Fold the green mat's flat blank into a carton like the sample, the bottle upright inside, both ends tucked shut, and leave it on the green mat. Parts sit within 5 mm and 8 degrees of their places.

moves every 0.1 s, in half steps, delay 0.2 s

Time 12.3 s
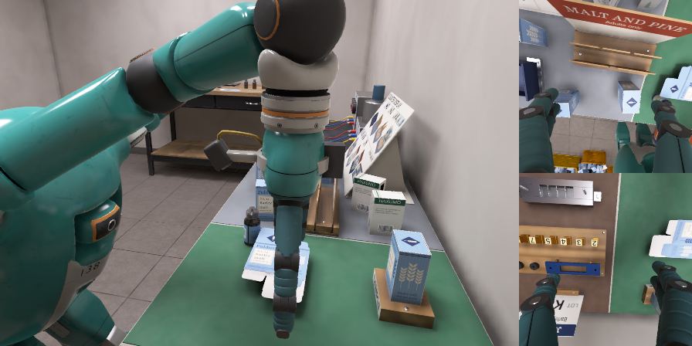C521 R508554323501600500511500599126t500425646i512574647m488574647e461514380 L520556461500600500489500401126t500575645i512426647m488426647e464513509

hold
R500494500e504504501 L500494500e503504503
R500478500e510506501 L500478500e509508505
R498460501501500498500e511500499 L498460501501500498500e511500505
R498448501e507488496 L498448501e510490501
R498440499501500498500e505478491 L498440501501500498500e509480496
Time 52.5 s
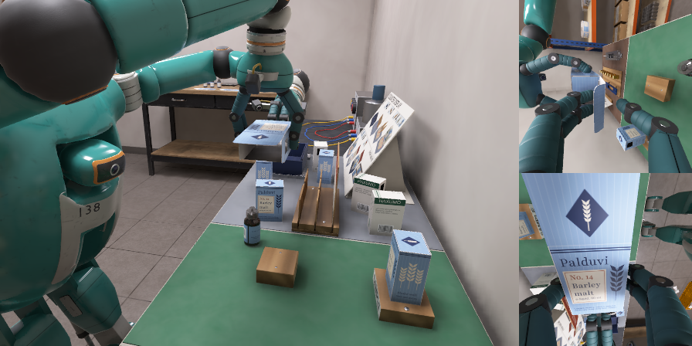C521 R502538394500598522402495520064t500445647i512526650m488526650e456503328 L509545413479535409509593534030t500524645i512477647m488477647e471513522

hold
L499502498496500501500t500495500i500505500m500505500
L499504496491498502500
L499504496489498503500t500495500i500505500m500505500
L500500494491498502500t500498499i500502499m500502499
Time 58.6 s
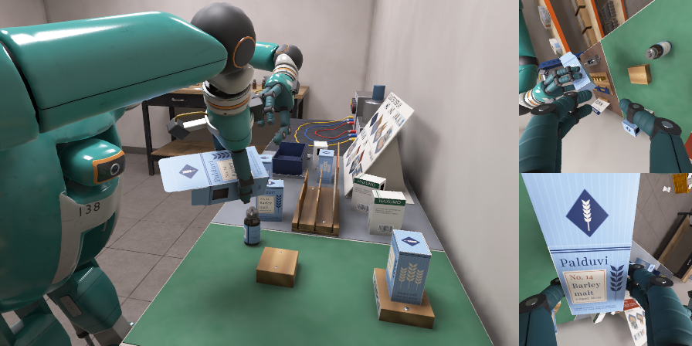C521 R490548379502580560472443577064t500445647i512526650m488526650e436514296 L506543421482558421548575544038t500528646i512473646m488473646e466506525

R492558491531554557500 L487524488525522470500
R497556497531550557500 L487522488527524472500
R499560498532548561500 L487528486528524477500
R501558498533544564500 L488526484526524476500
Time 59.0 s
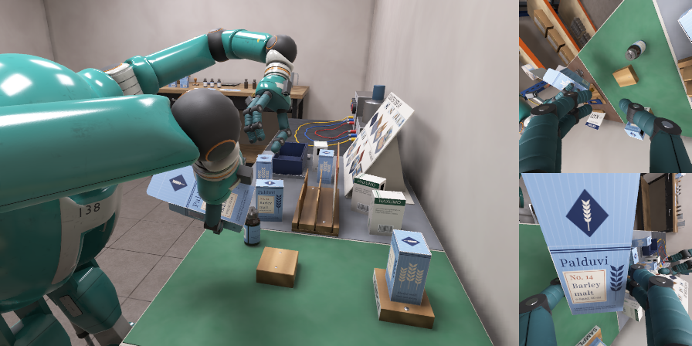C521 R487560376503564577530426560064t500445647i512526650m488526650e426522288 L503548418486576436571553547038t500528646i512473646m488473646e469500519

R501560498533540566500 L487526486526526476500
R500560500532536568500 L487526488527528479500
R500558500532532570500 L489526488528528481500
R500558500531526572500 L491528489528528481500
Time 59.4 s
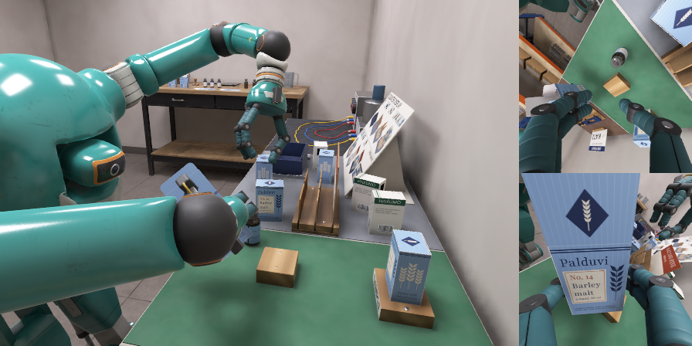C521 R488573375504544590578443525064t500445647i512526650m488526650e423532286 L500555415490589455587530539038t500528646i512473646m488473646e473496511

R501552498530520567500 L492530491528528483500
R500548500525516557500 L494530492529530486500
R500538500515510534500 L496530493529530487500
R500530500 L497530495528530489500
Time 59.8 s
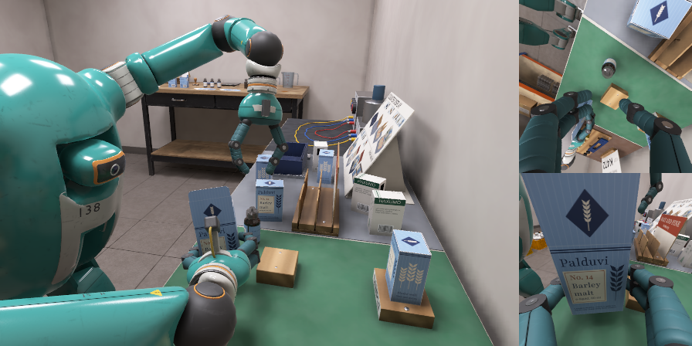C521 R488585375504523597599487499064t500445647i512526650m488526650e423545287 L498561414495597477597510523038t500528646i512473646m488473646e476493500

R500522500 L497530497525526493500
R499518502 L499532498520520495500
R501514502 L501532498511510497500
R502514501 L500530500e503502490
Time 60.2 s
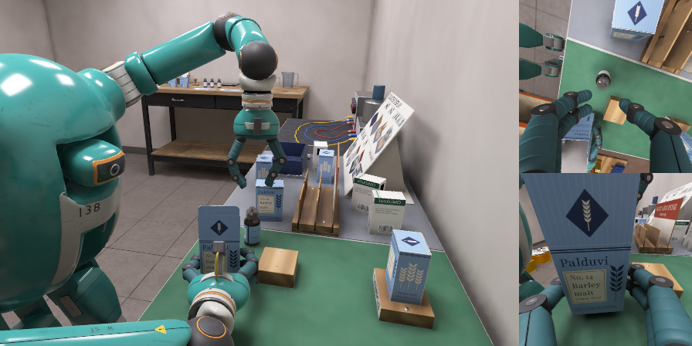C521 R488591375505519598600497495064t500445647i512526650m488526650e423550289 L497568413499600497600501503038t500528646i512473646m488473646e480492488

R500514500 L500518500e502502494
R498512499
R500508500499500502500 L500502500
hold
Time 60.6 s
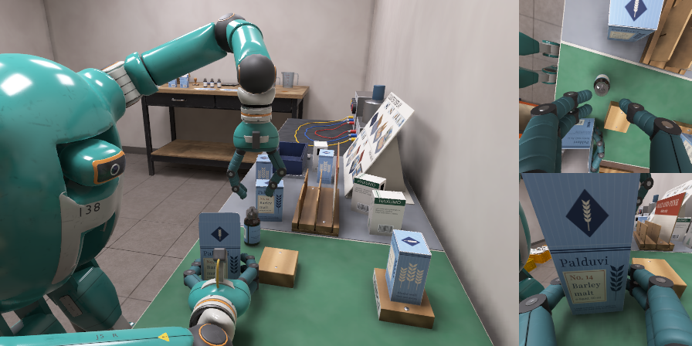C521 R488594375505519598600497496064t500445647i512526650m488526650e424552290 L497573413500600500600500500038t500528646i512473646m488473646e481493484

L500500500
hold
L498504499
L495526503
L490548505
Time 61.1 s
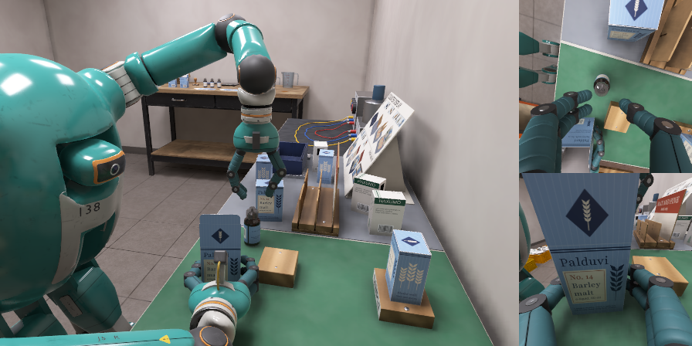C521 R488595375505519598600498496064t500445647i512526650m488526650e424553290 L497573413500600500600500500038t500528646i512473646m488473646e481494484

L493550504
L497540503
L500524500
L500508500
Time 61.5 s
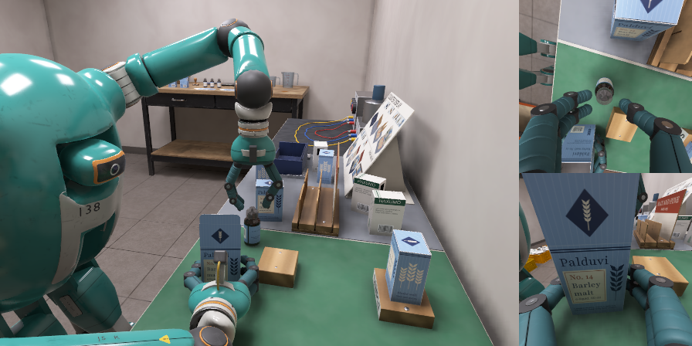C521 R488595375505519598600498496064t500445647i512526650m488526650e424553290 L496581414500600500600500500038t500528646i512473646m488473646e483497484

hold
hold
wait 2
L502500501
hold
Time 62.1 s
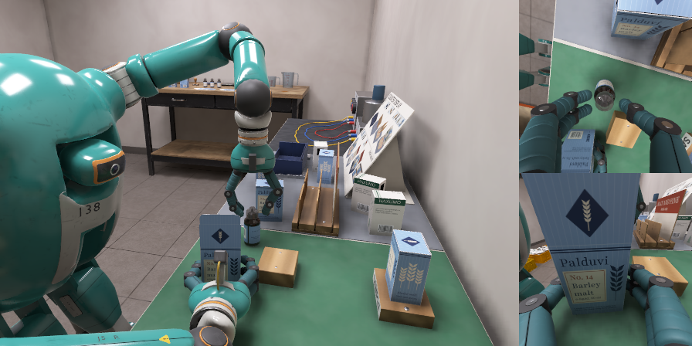C521 R488595375505519598600498495064t500445647i512526650m488526650e424553290 L496584414500600500600500500038t500528646i512473646m488473646e483499483

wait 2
Lt500491500i500508500m500508500
Lt500487500i500511500m500512500
Lt500487500i500511500m500512500
Lt500494500i500510500m500505500
Lt500498499i500501500m500501499
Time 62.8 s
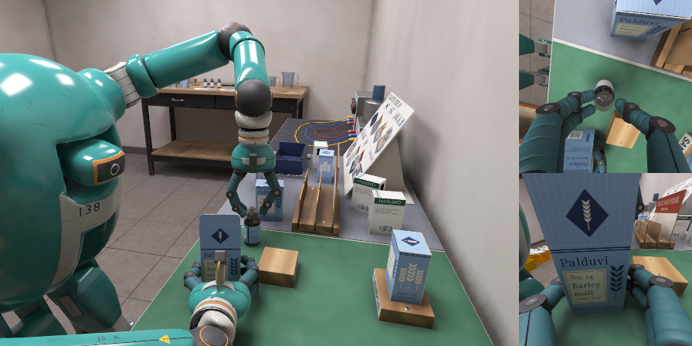C521 R488595375505519598600498496064t500445647i512526650m488526650e424553290 L496584414500600500600500500022t500519646i512480647m488480647e483499484

Lt500494497i500502498m500504498
Lt500489495i500505497m500507497
Lt500490497m500507498
Lt500492497
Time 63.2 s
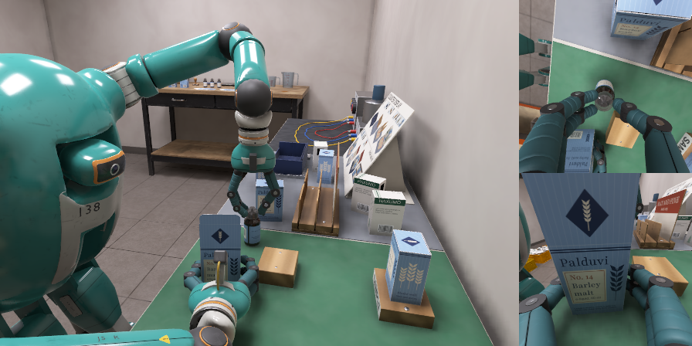C521 R488595375505519598600498496064t500445647i512526650m488526650e424553290 L496584414500600500600500500020t500518646i512482647m488481647e483499484

L500500500m500507498
L500476500t500492497
L500432500i500506498m500508498
L498400499
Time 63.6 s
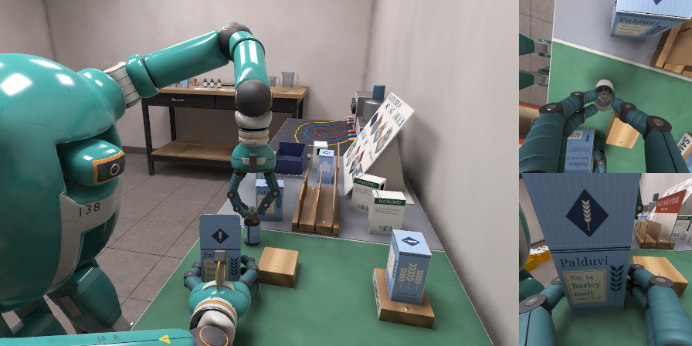C521 R488595375505519598600498496064t500445647i512526650m488526650e424553290 L496584414500600500600500500019t500517646i512482646m488481647e483499484

L498394501t500491497i500507498e476450512
L497394495t500490496m500509497e476454503
L492398485t500489496i500508498m500510497e478456491
L484418462
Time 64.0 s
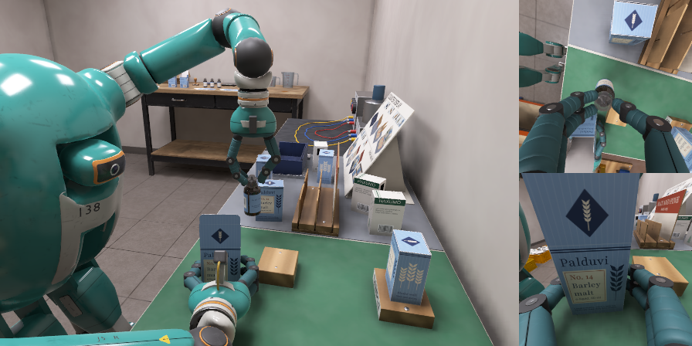C521 R488595375505519598600498496064t500445647i512526650m488526650e424553290 L496563414500600500600500500018t500517646i512482646m488482647e479490486

L473456430
L467486407i500508497
L464500400
L463504400
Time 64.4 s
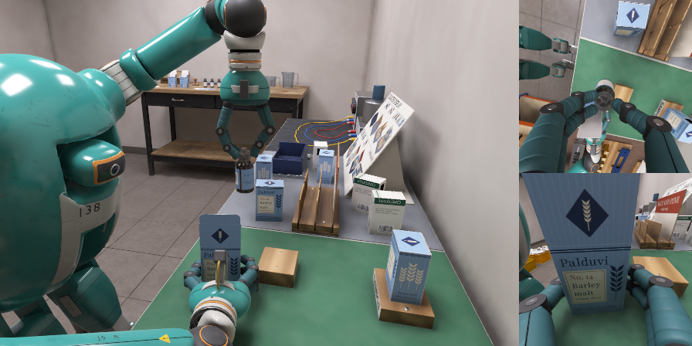C521 R488595376505519598600498496064t500445647i512526650m488526650e424553290 L491549403500600500600500500018t500517645i512482646m488482647e476483479

L460506401
L470506425
L487504465
hold
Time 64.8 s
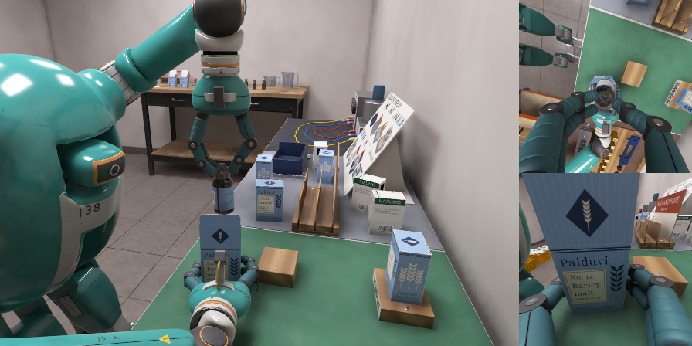C521 R488595375505519598600498496064t500445647i512526650m488526650e424553290 L483550382500600501600500500018t500517645i512482646m488482647e475483458

R499500502 L501500502
hold
L502506494
L504518487500496500500
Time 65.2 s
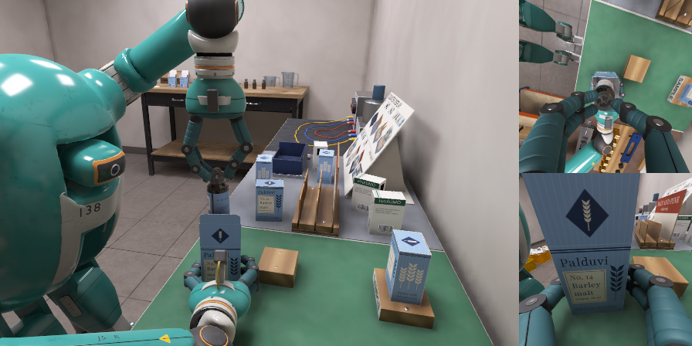C521 R488595376505519598600498496064t500445647i512526650m488526650e424553290 L482550379500600500600500501018t500517645i512482646m488482647e475484454

L504530487
L502538494
L500548500e507514498
L502558501498500499500e509518496
